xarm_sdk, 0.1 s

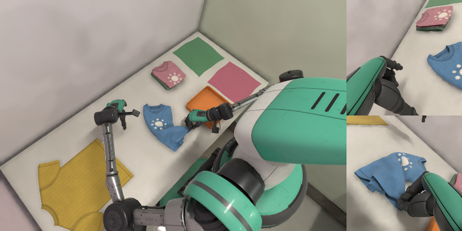R 308 -91 45, -1 18 -98, 91 41 7, 0, tips 12 43 124, 20 48 125, 4 54 127, -13 47 122, -27 49 110. L 544 130 141, -9 -11 -99, -76 65 0, 73, tips 14 14 122, 16 -105 124, 6 -43 75, -10 -39 69, -21 -39 61. Base. Camera 140 344 992, 26 -39 -88, -71 -69 10
right.set_servo_cartesian([308.0, -91.5, 44.6, 176.1, -9.7, 115.0])
right.set_gripper_position(0)
right.move_thumb(12.2, 42.8, 124.4)
right.move_index(20.0, 48.2, 124.9)
right.move_middle(3.5, 53.9, 126.7)
right.move_ring(-12.8, 47.2, 121.9)
right.move_little(-27.1, 49.2, 109.5)
left.set_servo_cartesian([544.2, 130.0, 141.1, -179.9, -8.2, -130.4])
left.set_gripper_position(644)
left.move_thumb(13.6, 13.7, 122.3)
left.move_index(16.3, -104.9, 124.1)
left.move_middle(6.4, -43.1, 74.7)
left.move_ring(-9.9, -38.6, 69.1)
left.move_little(-20.9, -39.3, 60.9)
base.move(0.0, 0.0, 0.0)

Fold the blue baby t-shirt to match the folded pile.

right.set_servo_cartesian([308.0, -91.6, 44.6, 176.1, -9.7, 115.0])
right.set_gripper_position(2)
right.move_thumb(16.7, 58.3, 118.9)
right.move_index(20.5, 43.7, 123.4)
right.move_middle(4.8, 45.0, 122.9)
right.move_ring(-12.4, 46.7, 121.4)
right.move_little(-27.1, 49.8, 109.5)
left.set_servo_cartesian([544.3, 129.9, 141.1, -179.9, -8.2, -130.4])
left.set_gripper_position(641)
left.move_thumb(14.2, 13.3, 122.8)
left.move_index(16.0, -106.6, 123.8)
left.move_middle(6.3, -42.6, 74.8)
left.move_ring(-9.9, -38.5, 67.2)
left.move_little(-20.2, -38.9, 59.7)
base.move(0.1, 0.2, 0.0)
